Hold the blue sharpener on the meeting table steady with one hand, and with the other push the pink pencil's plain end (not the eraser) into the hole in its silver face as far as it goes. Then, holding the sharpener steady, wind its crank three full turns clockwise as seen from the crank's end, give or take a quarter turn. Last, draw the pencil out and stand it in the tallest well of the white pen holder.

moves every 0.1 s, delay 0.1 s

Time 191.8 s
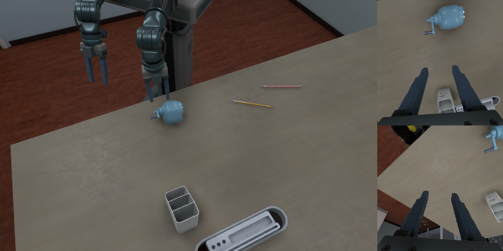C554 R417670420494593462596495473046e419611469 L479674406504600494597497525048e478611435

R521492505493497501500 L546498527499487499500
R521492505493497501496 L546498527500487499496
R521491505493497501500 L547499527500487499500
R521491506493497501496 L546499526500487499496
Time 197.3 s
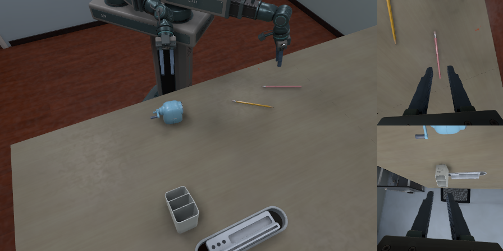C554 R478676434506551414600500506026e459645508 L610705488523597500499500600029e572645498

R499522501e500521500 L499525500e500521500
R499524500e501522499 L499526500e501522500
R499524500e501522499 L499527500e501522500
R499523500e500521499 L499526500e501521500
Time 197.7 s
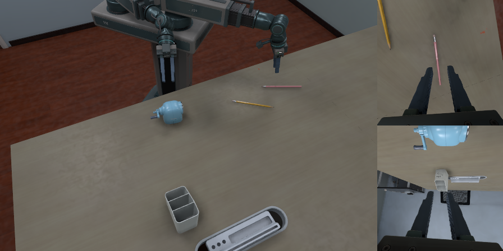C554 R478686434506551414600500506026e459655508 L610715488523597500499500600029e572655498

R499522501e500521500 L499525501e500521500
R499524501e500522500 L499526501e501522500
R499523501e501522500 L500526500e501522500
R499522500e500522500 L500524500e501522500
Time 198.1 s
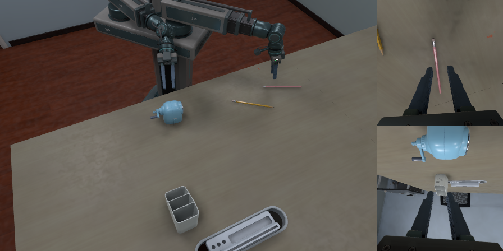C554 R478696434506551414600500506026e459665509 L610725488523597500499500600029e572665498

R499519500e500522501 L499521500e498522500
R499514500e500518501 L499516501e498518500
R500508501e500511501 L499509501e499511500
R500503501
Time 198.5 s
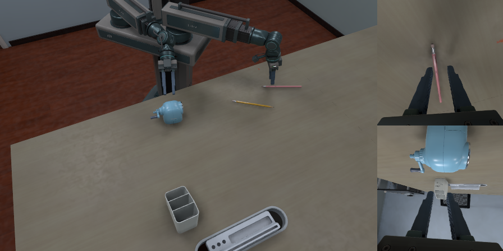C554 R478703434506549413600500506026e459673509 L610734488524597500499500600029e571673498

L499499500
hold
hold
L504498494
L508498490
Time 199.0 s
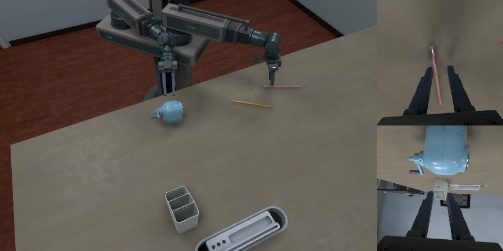C554 R479704434506549413600500506026e459673509 L610734487524597500499500600029e572673497

R499499500 L506499492
hold
hold
hold
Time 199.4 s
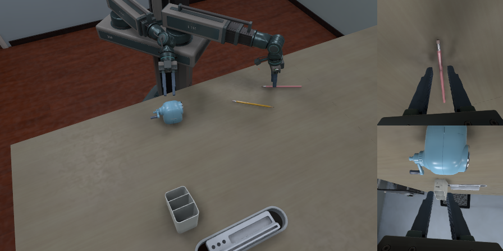C554 R478704434506549413600500506026e459673509 L612734485524597500499500600029e574673495

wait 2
R499500501
L499500501
R499501500 L499501501
R499502500 L499502500
R499502500 L500502500
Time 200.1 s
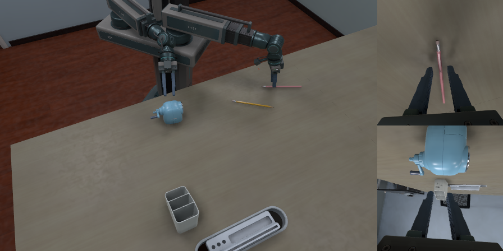C554 R478705434506549413600500506026e459674509 L612735485524597500499500600029e573674495

R499503500 L500502500
R499503501 L499503501
R499504501 L499503500
R500504500 L499503500
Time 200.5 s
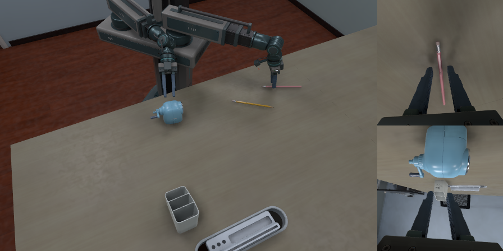C554 R478707434506549413600500506026e459676509 L612737485524597500499500600029e574676495

R500504500 L499503500
R499504501 L499503501
R499503501 L499503501
R499503500 L500503500
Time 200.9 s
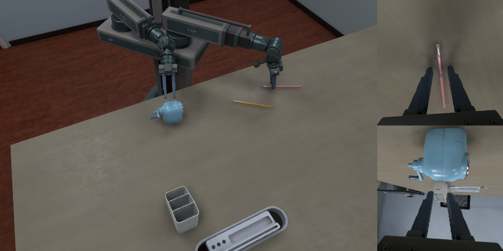C554 R478709434506549413600500506026e459678509 L612739485524597500499500600029e573678495

R499504500 L500503500
R499503500 L499503500
R499503501 L499502501
R500498500e500499500 L499499500e500499500
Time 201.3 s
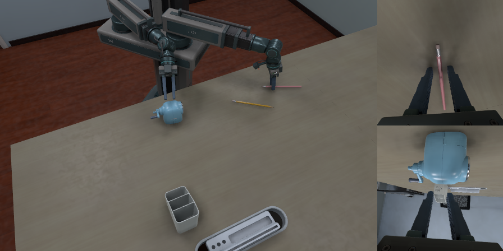C554 R478710434506549413600500506026e459680509 L612740485525597500499500600028e574680495

hold
hold
hold
hold
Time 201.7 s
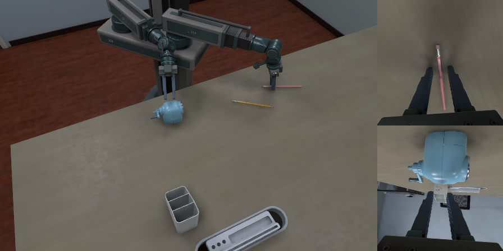C554 R478710434506549413600500506026e459679509 L612740485524597500499500600029e574679495

L499498500500500500471
hold
hold
R499499501
hold
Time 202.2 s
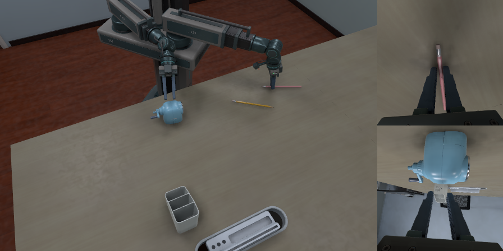C554 R478710434506549413600500506026e459679509 L612740484524597500499500600008e573679495

L500499501
hold
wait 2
R499495500e500495499 L499494501e500495501
R499487500e500487500 L499486501e500487501
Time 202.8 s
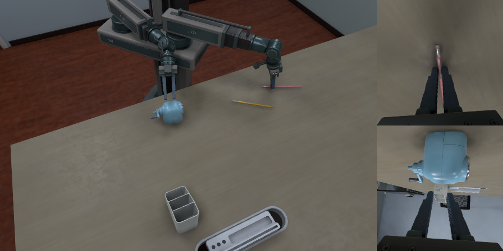C554 R478709434506549413600500506026e459678509 L612739485524597500499500600007e574678495

R499478501e500481500 L499478500e500481500
R499473501e500478501 L499473500e499478500
R499473500e500478501 L500472500e499478501
R499476500e500478500 L500475500e500478501
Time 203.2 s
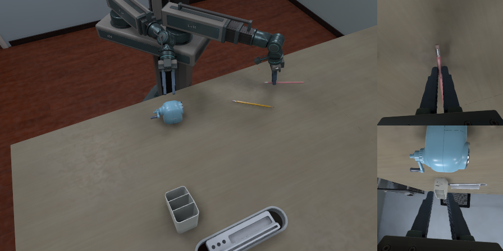C554 R478700434506548413600500506026e459669509 L612730485525597500499500600007e573669495

R499483500e501482499 L499481500e502482501
L499491501
hold
hold
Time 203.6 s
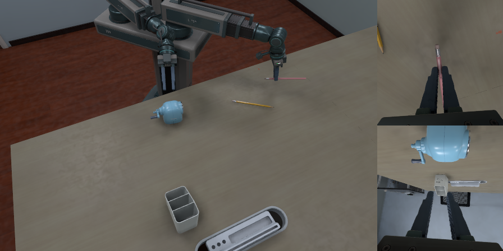C554 R478696434506549413600500506026e459665509 L612726485524597500499500600007e574665495

hold
R499500501501500500500 L498498500500501500500
R500507500504500500500 L494498497500506500500
R501515499509500501500 L489498494500511500500
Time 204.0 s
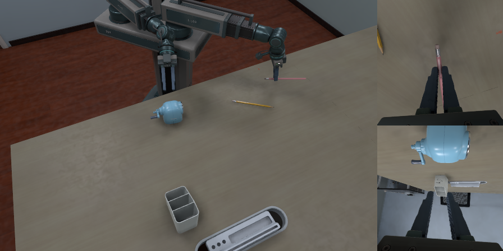C554 R479697434506551414600500506026e460665508 L611726484524597500503500600007e573665495

R500520498512500501500 L486498492500514501500
R501522498513500501500 L484499491500517501500
R501522499513500501500 L483499491500518501500
R501520499513500501500 L482499491500518501500
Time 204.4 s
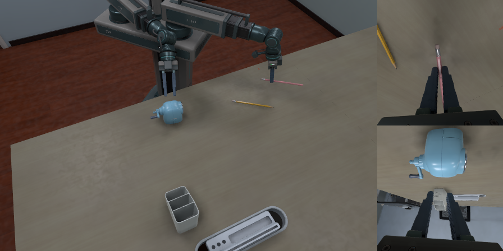C554 R479707433505567426600500506026e462665501 L605726480522597494527499596007e568665495

R500516499512500500500 L482498491501518501500
R500514499510500500500 L482498491501518501500
R500511500508500501500 L483499492500518501500
R500508500506500501500 L482499492500518501500
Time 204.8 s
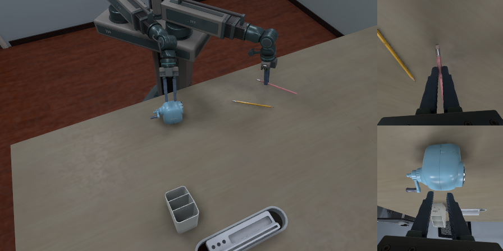C554 R480713433504577437600500506026e463664494 L597726476519598490553499585007e563664494

R499505501505500500500 L482499491500518501500
R499504501504500500500 L482499492500518500500
R499503500503500500500 L482499492500518500500
R499503500503500500500 L482499492500518501500
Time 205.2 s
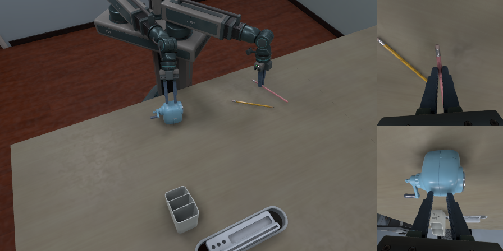C554 R480716433504581442600500507026e464665491 L590726472515598486574499567007e558665494

R499502501503500500500 L482499491500518501500
R499501501 L483499492500518501500
L483499492500518500500
L482499491500518500500
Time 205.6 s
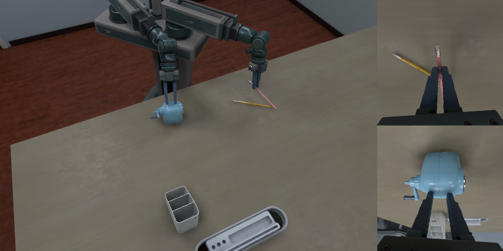C554 R480716433504582443600500507026e464664490 L582726468509598483590499544007e555664492

L482499492500518501500
L482499492500518501500
L482499492500518501500
L482499492500519501500
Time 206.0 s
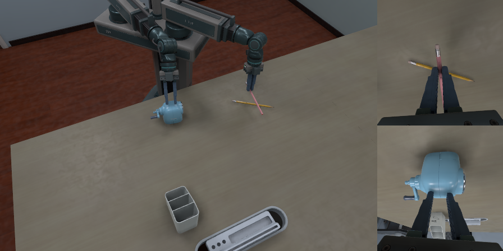C554 R480716433504582443600499507026e464665490 L575726464503598482598500518007e552665490

L482499492500518500500
L482499493499518500500
L482498493499518501500
L483498492500518501500
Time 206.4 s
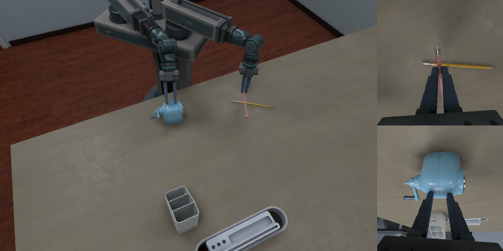C554 R480716433504582443600499507026e463665490 L567726461497598481599501490007e548665488

L482498492500518501500
L482498493499518501500
L482498493499518500500
L482498493499518500500
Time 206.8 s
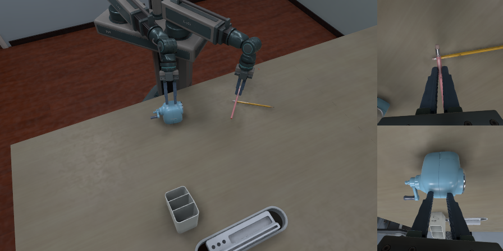C554 R480716433504582443600499507026e463665490 L559726457491598482593502463007e545665485

L482498494499518501500
L483498494499518501500
L482498493499518500500
L482498494499518500500
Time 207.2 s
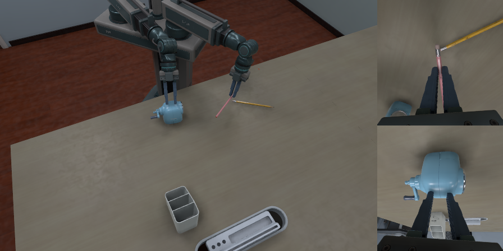C554 R480716433504582443600499507026e463665490 L552726454486598484579502439007e542665481

L482498494499518501500
L482498494499518501500
L482498494499518501500
L482498495498518500500
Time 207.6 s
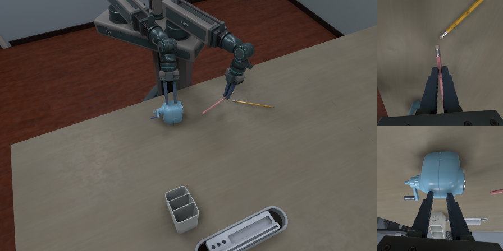C554 R480716433504582443600499507026e463665490 L544726451481597488559502419007e539665478

L482498495498518500500
L482498495499518501500
L484498495499516501500
L487498496499513501500
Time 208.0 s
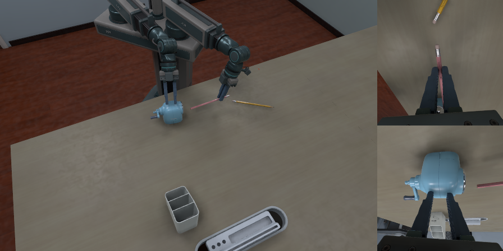C554 R480716433504582443600499507026e463665490 L537726449477597491536500407007e535665474

L489498497499511500500
L492498498499508500500
L495498499500504500500
hold
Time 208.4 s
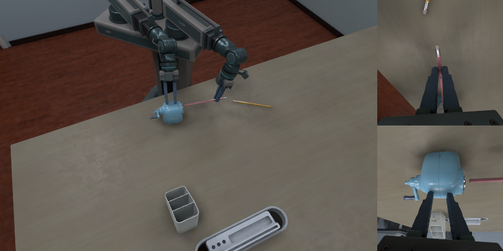C554 R480716433504582443600499507026e463665490 L533725448476597494524500403007e533665472

hold
hold
R499501501502500501500
R499502501
R499502501502500501500 L500499500
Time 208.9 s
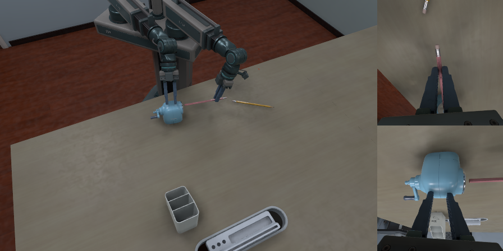C554 R480716433504583444600499507026e464664490 L533725448476597494524500403007e533664472

hold
hold
L498500496500500498500
L496501493
L495500494501500498500
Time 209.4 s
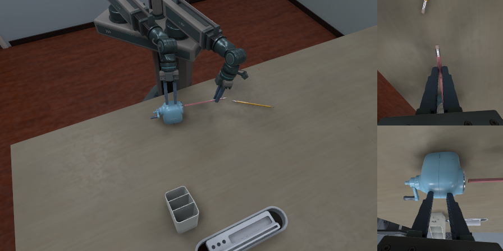C554 R480716433504583444600499507026e464665490 L533726446478597494524499403007e532665471

hold
L498499500500500500500
L499499500
hold
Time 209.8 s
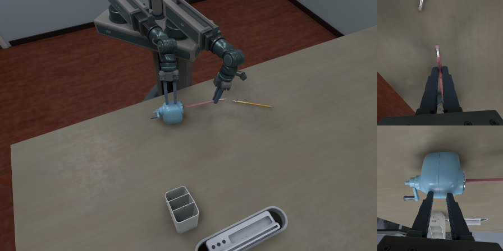C554 R480716433504582443600499506026e464665490 L532726446478597494524500403007e531665470

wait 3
L499499500
L498499500
L497499499
L496499499
L496499499
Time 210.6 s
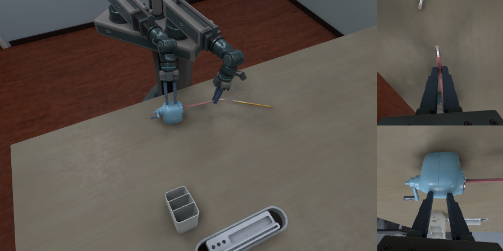C554 R480716433504582443600499506026e463665490 L531726445478597494524500403007e530665470

L496499499
L496499499
L495499499
L495499499
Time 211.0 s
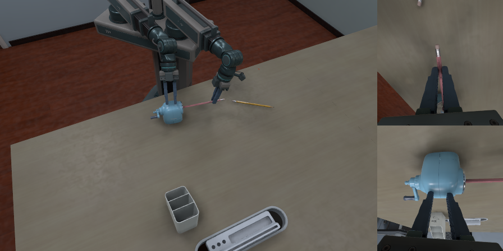C554 R480716433504582443600499506026e464665490 L530726445478597494524500403007e529665470

L495499499
L495499499
L495499499
hold
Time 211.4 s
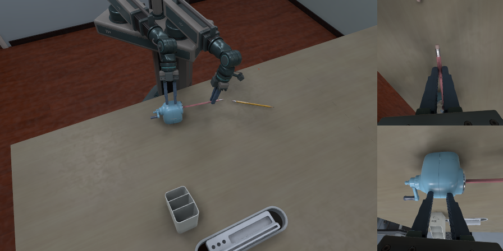C554 R480716433504582443600499506026e464665490 L529726445478597494524500403007e528665470

L497499500
hold
hold
hold
L497499499
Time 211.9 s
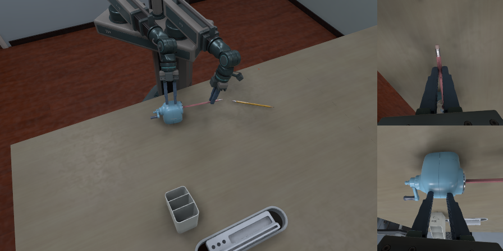C554 R480716433504582443600499506026e463665490 L528726445478597494525500403007e528665470

L495499499
L494499498
L493499498
L493499498
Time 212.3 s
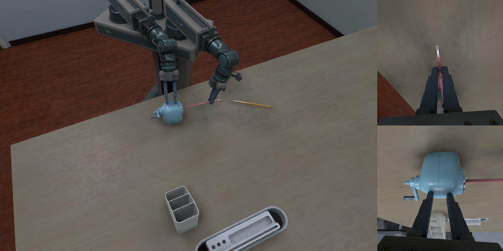C554 R480716433504582444600499506026e463665490 L526726444478597494524500403007e526665469

L493499498
L492499498
L492499498
L493499498
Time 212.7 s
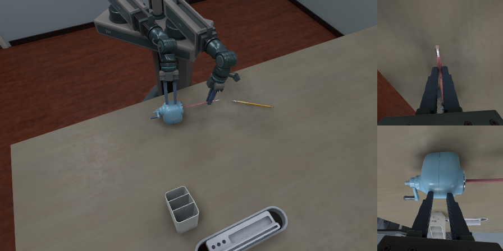C554 R480716433504582444600499506026e464665490 L524726443479598494524500403007e524665469

L493499498501500501500
L492499498
L492499498
L492499498500500501500
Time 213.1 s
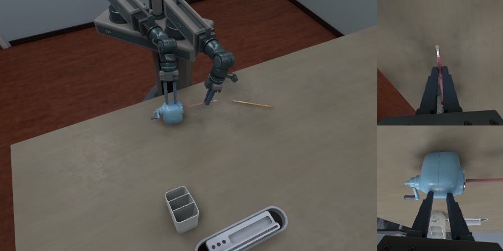C554 R480716433504582444600499506026e463665490 L522726443479598496524501403007e523665468

L492499498
L493499498501500501500
L493499498
L493499498
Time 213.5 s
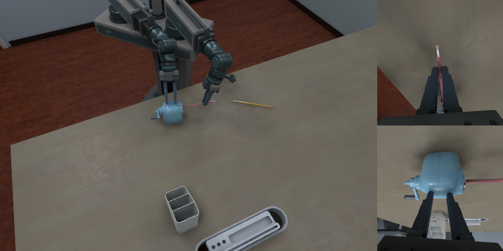C554 R480716433504582444600499506026e463665490 L519726442478597497524502403007e521665467

L492499498
L492499498501500500500
L492499498
L493499498
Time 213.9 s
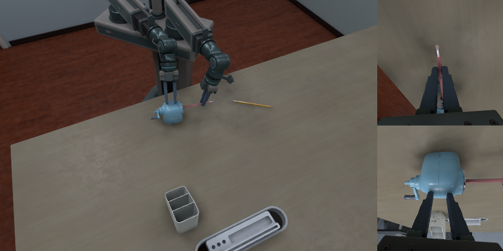C554 R480716433504582444600499506026e463665490 L517726441478598497524503403007e519665466

L493499498500500501500
L493499498
L493499498
L492499498
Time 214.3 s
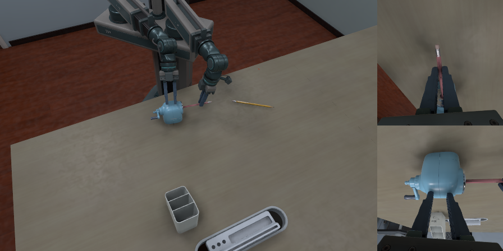C554 R480716433504582444600499506026e463665490 L514726441478597498524503403007e518665465

L492499498501500501500
L493499498
L491499498
R499499500500500500500 L499499500500500500500
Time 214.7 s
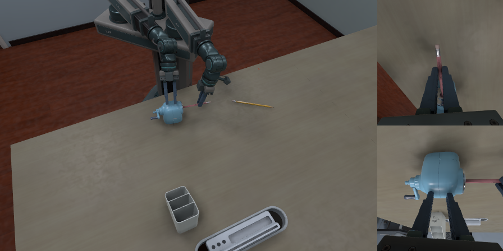C554 R480716433504582443600500506025e463665490 L513726441478598499524504403007e516665464

hold
hold
hold
R500500500
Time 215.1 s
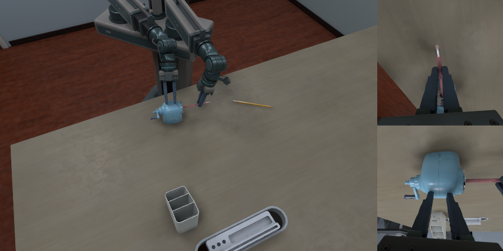C554 R479716433504582443600499506026e463665490 L513726441478598499524504403007e517665464

L499499500
L499499500500500500522
hold
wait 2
L500499500
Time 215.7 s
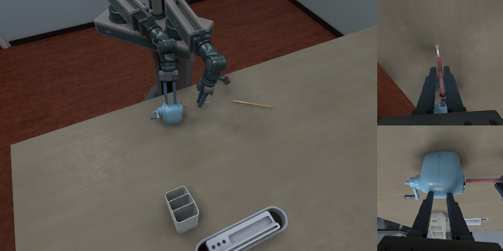C554 R479716433504582443600499506026e463665490 L513726441478598499524504403028e517665464

hold
R500498499499499500504 L499499501500500501500
R499493497496496499500 L498497501500500503500
R497489494492492498500 L496495501499501506500
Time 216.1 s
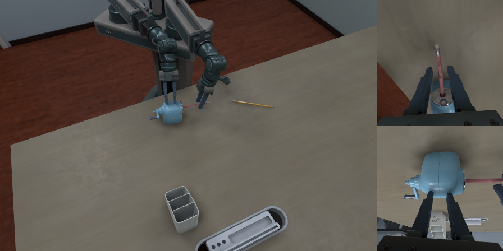C554 R480716432505581442600499508026e462665491 L513726441477597499524505403029e517665464

R495488493493488498500 L493493502499501508500
R494490492495485498500 L491492502499502509500
R494493491496483497500 L490493501499502508500
R494494492498482498500 L490493501499502507500
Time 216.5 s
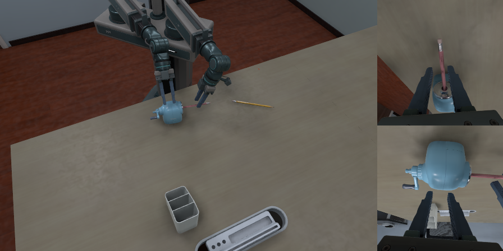C554 R478712429520576437596497527030e452665490 L510723441465594498521506402029e521665465

R494496493499482499500 L490493501498502506500
R494497494499482499500 L489494499498501505500
R493498495499482499500 L488494498499501505500
R493498495499482499500 L487493498498501506500
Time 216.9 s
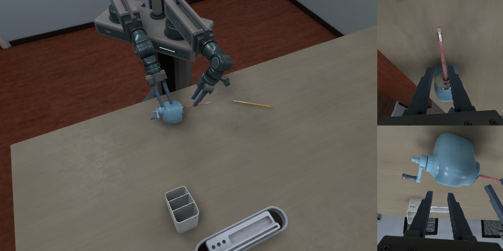C554 R475711425538574444585495552030e442664483 L506721440457590497518505402029e521664465

R493498496499481499500 L487492498498501507500
R493499496500481499500 L486491498498501507500
R492499496500482500500 L485490497498501507500
R492498496499482500500 L484489497498501508500
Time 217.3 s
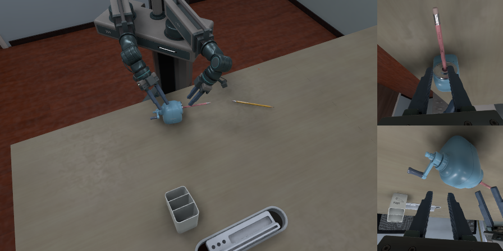C554 R472711423553573457567494574030e433665474 L500718439448585495516504401029e521665465

R491498497499481500500 L483488497498501509500
R490498497499482499500 L483487497498501509496
R490497496499482499500 L483485497498502510500
R490496496499482499500 L484484498498502510500
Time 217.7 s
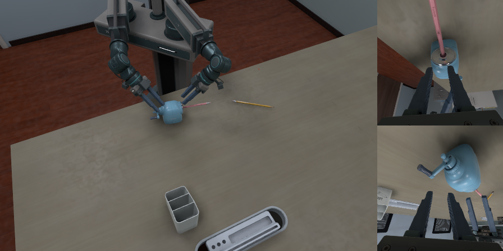C554 R468710421564572472544495590030e425665462 L493714437437578494513503401029e521665464

R489495496499482498500 L485484498499502509500
R489495497499482498500 L485484499499502509500
R488495497498482498500 L485483499498502509500
R488495497498482498500 L486483500498502509500
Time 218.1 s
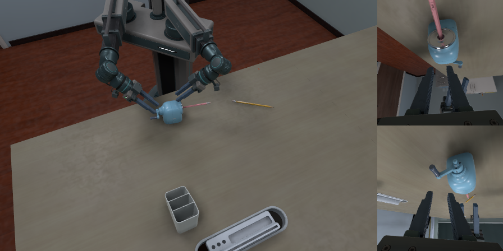C554 R464709419571570490518496598030e417665450 L486707436427568495510503401025e521665462

R488495497499482498500 L487484499498502509500
R488495497499482498500 L487484498499502508500
R489496498499484498500 L488485498499501507500
R490496499499487499500 L491487498498501506500
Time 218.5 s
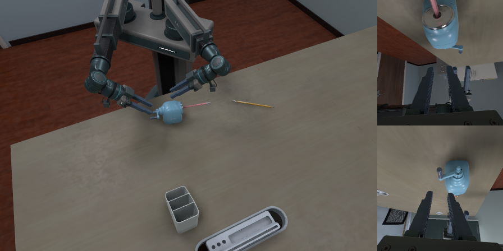C554 R458707418574567508490498600030e412665437 L480701435418558496507502400025e520665461

R492496500499490499500 L493489499499500505500
R495497500500492499500 L494491498499500504500
R498498501 L496494499
hold
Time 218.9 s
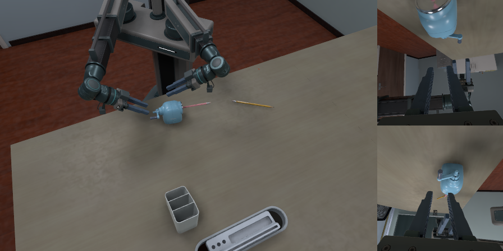C554 R456706417573566518476499597030e411665431 L477697434415552495506500400025e520665460

hold
hold
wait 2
L499498502
R500498502 L499498503
